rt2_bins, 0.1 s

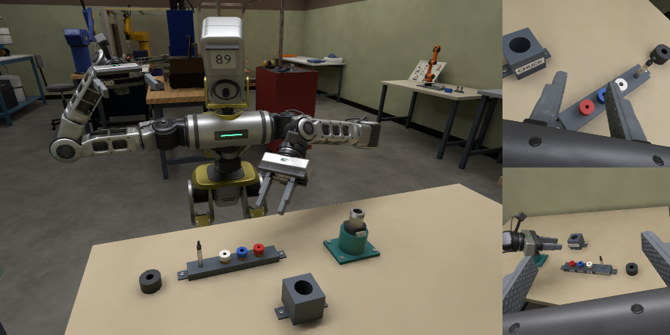R 283 -269 366, 88 41 -22, 42 -91 -3, 110. L 536 18 145, 63 -52 -58, -64 -77 0, 41. Base. Camera 1049 -140 484, -89 20 -42, 22 98 0

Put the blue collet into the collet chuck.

0 128 128 128 128 128 128 0 128 116 119 130 130 127 167 128 128 128
